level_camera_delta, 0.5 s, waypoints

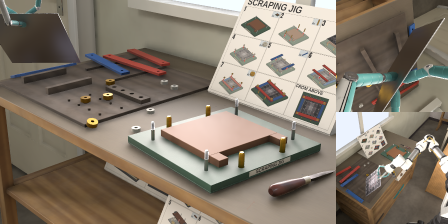R -391 302 1432, 14 80 58, 9 -59 80, 20, tips 0 7 193, 14 15 168, -15 15 169. Base. Camera 508, 0 36 93, 100 0 0

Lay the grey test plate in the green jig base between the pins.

R504498454501447509511t500525485i500492499m500492499
